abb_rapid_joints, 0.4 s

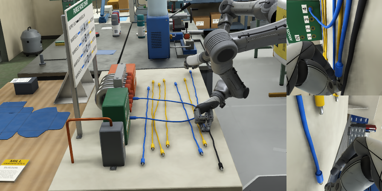R joints 53 79 -109 122 -4 -90 78, 494 -525 37, 2 -82 -57, 100 -1 5, 9, tips 16 33 135, 17 68 135, 7 47 80, -11 43 72. L joints 84 33 -133 125 38 -109 111, 509 263 14, 2 82 -57, -100 0 -4, 0, tips 17 -43 135, 18 -57 136, 6 -48 80, -11 -43 71. Torso joints 766. Base. Camera 702 1628 724, 4 -93 -37, -100 -2 -5
T_ROB_R: MoveAbsJ [52.6,79.5,-108.6,122.4,-4.1,-90.1,78.3], vmax, fine, tool0;
T_ROB_R: g_MoveTo 8.6;
T_ROB_R: Set_thumb [15.5,32.6,134.7];
T_ROB_R: Set_index [16.6,67.8,135.3];
T_ROB_R: Set_middle [6.9,46.9,80.1];
T_ROB_R: Set_ring [-11.0,43.3,71.7];
T_ROB_L: MoveAbsJ [83.6,33.2,-133.0,124.5,38.4,-109.2,111.4], vmax, fine, tool0;
T_ROB_L: g_MoveTo 0.0;
T_ROB_L: Set_thumb [17.3,-43.1,134.7];
T_ROB_L: Set_index [17.7,-57.2,136.1];
T_ROB_L: Set_middle [6.4,-47.5,79.7];
T_ROB_L: Set_ring [-10.6,-43.2,71.1];
Set_torso [766.4];
Set_base [0.0,0.0,0.0];

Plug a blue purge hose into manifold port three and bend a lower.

T_ROB_R: MoveAbsJ [52.4,78.0,-110.0,120.6,-4.5,-89.8,79.8], vmax, fine, tool0;
T_ROB_R: g_MoveTo 8.7;
T_ROB_R: Set_thumb [15.9,32.5,134.7];
T_ROB_R: Set_index [16.5,68.2,135.4];
T_ROB_R: Set_middle [6.9,46.8,80.1];
T_ROB_R: Set_ring [-11.0,43.3,71.8];
T_ROB_L: MoveAbsJ [83.5,32.8,-132.6,124.4,38.7,-109.4,111.4], vmax, fine, tool0;
T_ROB_L: g_MoveTo 7.5;
T_ROB_L: Set_thumb [16.2,-33.9,134.7];
T_ROB_L: Set_index [16.8,-66.8,136.0];
T_ROB_L: Set_ring [-10.6,-43.4,70.7];
Set_torso [764.8];
Set_base [-0.1,0.0,0.0];
